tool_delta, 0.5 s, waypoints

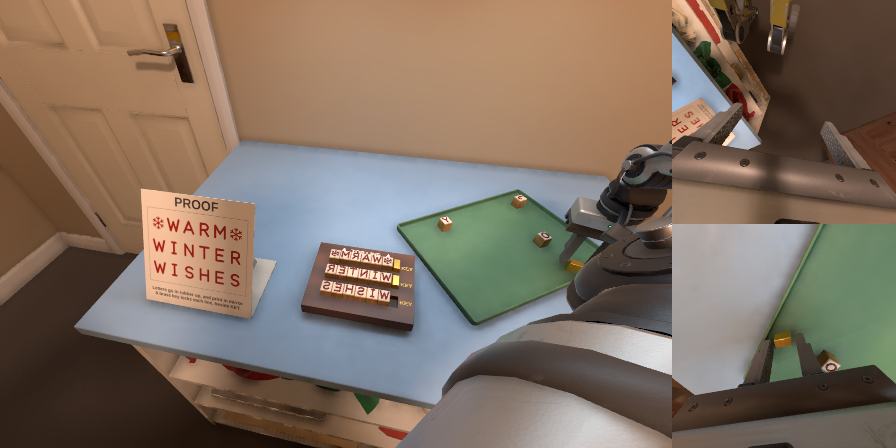R 465 444 374, 0 100 0, -89 0 46, 32. L -298 198 -5, 0 100 0, -79 0 -61, 110. Base. Head -37 43. Camera 475, 0 68 73, 100 0 0

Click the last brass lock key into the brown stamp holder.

R500500500500500499480 L501501500 B500500501
